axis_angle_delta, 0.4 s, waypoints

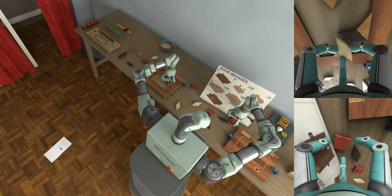R 590 -161 856, 0 1 -100, -82 57 0, 69, tips 0 -43 146, 37 21 145, -36 21 145. L 501 430 866, 0 0 -100, 92 38 0, 31, tips 0 28 132, 18 -12 132, -18 -11 132. Base. Camera -336 -91 1995, 42 38 -83, 71 -70 4

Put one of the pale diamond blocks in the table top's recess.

right position: 0.1 0.0 0.0; gripper: 6.9; thumb: 0.0 0.0 0.0; index: 0.0 0.0 0.0; middle: -0.1 0.1 0.0
left position: 0.2 0.3 -0.4; rotation: 0.36 0.62 -0.70 1.5; gripper: 1.5; thumb: 0.0 -0.7 -0.4; index: -0.2 0.5 -0.2; middle: 0.1 0.5 -0.2
base: 0.0 0.0 0.0
